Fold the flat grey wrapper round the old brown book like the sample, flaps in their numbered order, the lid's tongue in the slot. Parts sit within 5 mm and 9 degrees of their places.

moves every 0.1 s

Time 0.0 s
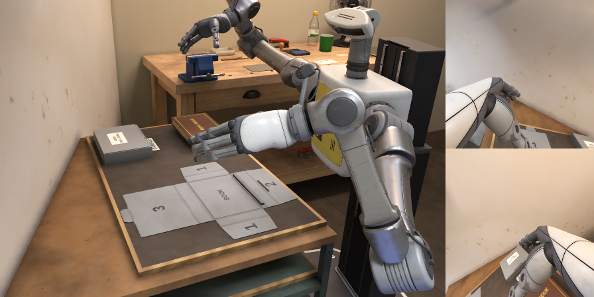C525 R482573598474550417409515538104t509490633i525612635m507613635r489613631e533592701 L501586439445552565578506562104t509510633i525388635m507387635r489387631e590641414

R501499501 L501499501
B497496500
B488486501
R502500502 L502498502 B479474502
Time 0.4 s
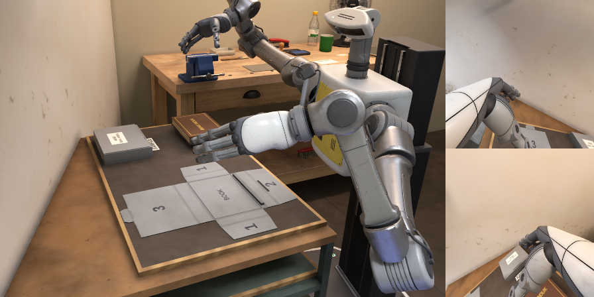C525 R482573600474551418409515538104t509490633i525612635m507613635r489613631e534592704 L502587440445552565578505562104t509510633i525388635m507387635r489387631e591641417

B474467502
B476469501
B484480501
hold
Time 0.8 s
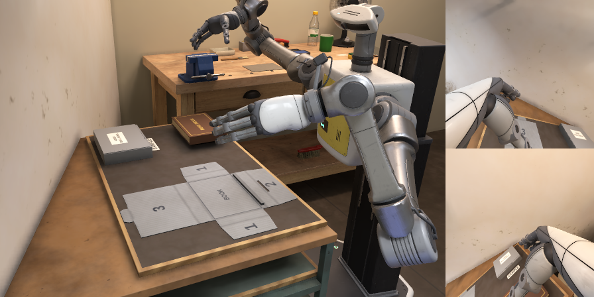C525 R490573616474549417408515537104t509490633i525612635m507613635r489613631e540592717 L510585457444552564578507562104t509510633i525388635m507387635r489387631e599641431

hold
hold
hold
hold
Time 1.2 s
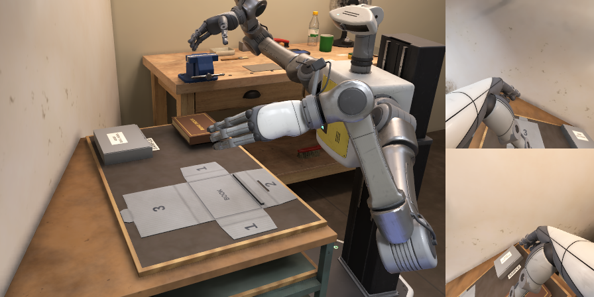C525 R489573613475550417408515537104t509490633i525612635m507613635r489613631e540592717 L509586454444552565578506562104t509510633i525388635m507387635r489387631e599641430

hold
hold
hold
hold
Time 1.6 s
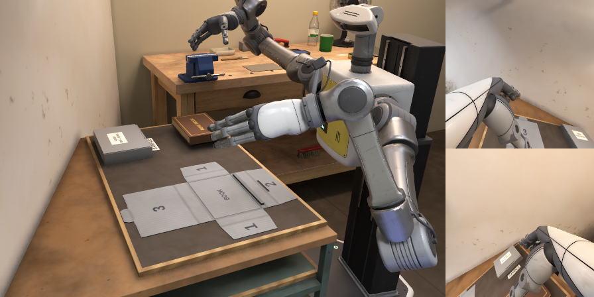C525 R489573614475550417408515537104t509490633i525612635m507613635r489613631e540592717 L509586454444552565578506562104t509510633i525388635m507387635r489387631e599641430

hold
hold
R501496501e499497499 L501495501e499496500
R501489500e499490499 L501488500e499489500
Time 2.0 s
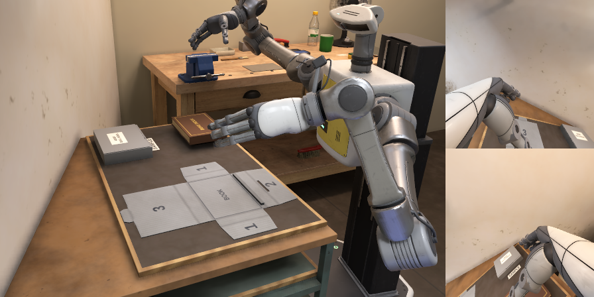C525 R489572614475550417408515537104t509490633i525612635m507613635r489613631e540592717 L509585454444552565578506562104t509510633i525388635m507387635r489387631e599640430

R501480500e498482499 L501480500e499481500
R502474501e498477499 L502475500e499476499
R502473501e497477498 L501474501e499475499
R501476501e498478499 L501475501e499476499
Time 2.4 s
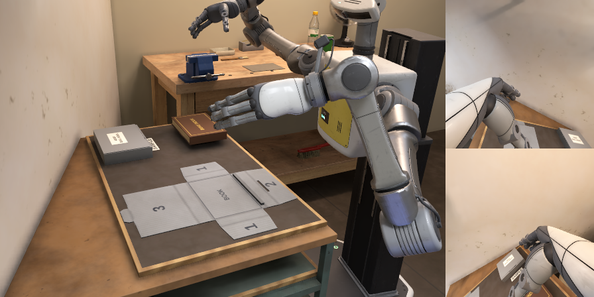C525 R489563614474550417408515537104t509490633i525612635m507613635r489613631e540583716 L509576454444552565578506562104t509510633i525388635m507387635r489387631e598631430

R500479500e499480500 L501478501e499479500
R501480501e499481500 L501480500e499481501
R502479501e499480500 L501480500e499481501
R501479500e499480500 L501480500e500480501
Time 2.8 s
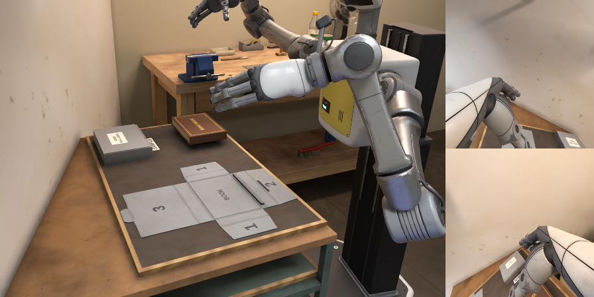C525 R489553614475550417408515537104t509490633i525612635m507613635r489613631e540574716 L509566454444552565578506562104t509510633i525388635m507387635r489387631e598622430

R501484500e500482501 L502484501e501484502
hold
L501497501
R501500501
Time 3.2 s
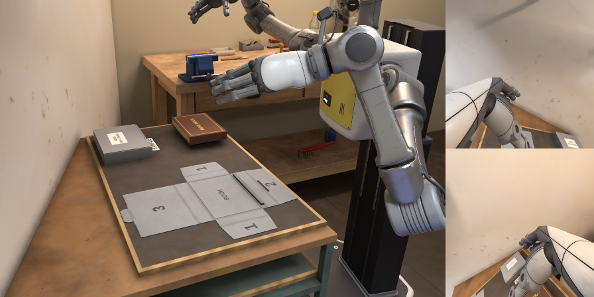C525 R489551614475550417408515537104t509490633i525612635m507613635r489613631e540569717 L509563454444552565578506562104t509510633i525388635m507387635r489387631e599618431

hold
hold
hold
L501502500498501500500
L498512499492503499500e509499498
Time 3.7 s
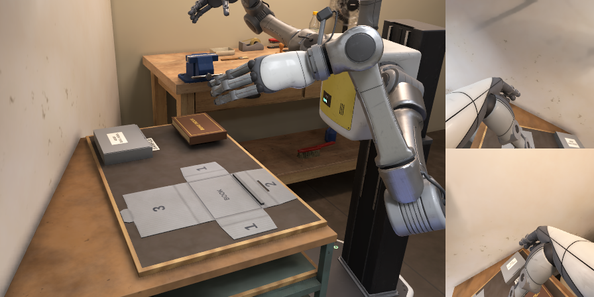C525 R489550614475550417408515537104t509490633i525612635m507613635r489613631e540569717 L509563454445553565578507562104t509510633i525388635m507387635r489387631e599618430

L496527499484505498500e523496495
L495542497476509497500e534493493
L496556495471513496500e541489493
L498567493467516495500e544486494
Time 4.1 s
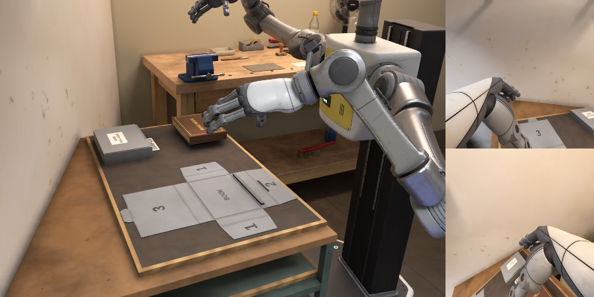C525 R489550614475550417408515537104t509490633i525612635m507613635r489613631e540569717 L507585452457577548588522543104t509510633i525388635m507387635r489387631e612615428

L503574492466519494500e545481495
L509577491467520493500e541478497
L513572491471520493500e535477498
L515561493477518494500e526479499
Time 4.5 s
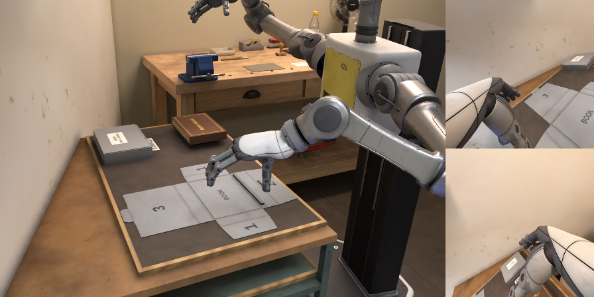C525 R489550614475550417408515537104t509490633i525612635m507613635r489613631e540569717 L511613448473594521596525509104t509510633i525388635m507387635r489387631e629607427

L514546494483514495500e520482499
L510528496490509497500e510489500
L505511499496504499500e503496500
hold
